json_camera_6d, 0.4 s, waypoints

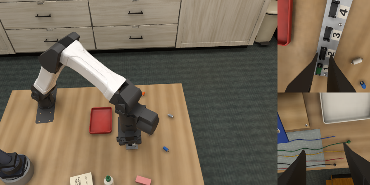R 26 371 599, 3 67 74, -13 -73 67, 75. L -33 134 935, 1 61 79, 100 -6 3, 24. Camera 822, -1 -66 -75
{"right": {"position": [0.026, 0.371, 0.599], "rotation": [-0.990, 0.121, -0.066, -0.134, -0.729, 0.671], "gripper": 0.075}, "left": {"position": [-0.033, 0.134, 0.935], "rotation": [-0.070, -0.787, 0.613, 0.997, -0.063, 0.033], "gripper": 0.024}}

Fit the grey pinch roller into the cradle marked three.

{"right": {"position": [0.026, 0.371, 0.599], "rotation": [-0.990, 0.122, -0.066, -0.135, -0.729, 0.671], "gripper": 0.075}, "left": {"position": [0.025, 0.105, 0.939], "rotation": [-0.405, -0.665, 0.628, 0.907, -0.377, 0.186], "gripper": 0.024}}
